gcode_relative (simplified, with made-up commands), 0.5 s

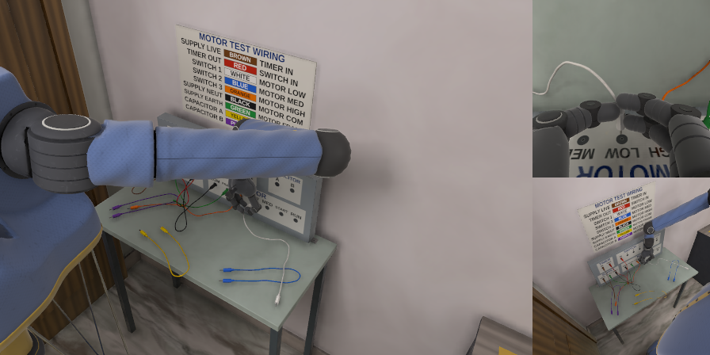R 687 -323 86, 13 -2 -99, 25 97 1, 0, tips 0 -13 160, 15 3 160, -15 14 161. Camera -417 -861 1178, 73 30 -61, 40 -91 3

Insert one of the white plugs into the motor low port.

G91 G1 X6.9 Y0.2 Z2.3 A-0.5 B-0.8 C0.5 S0.0
M100 (thumb) 0.0 -1.0 1.5
M100 (index) 0.0 1.0 1.0
M100 (middle) 0.0 1.0 1.0
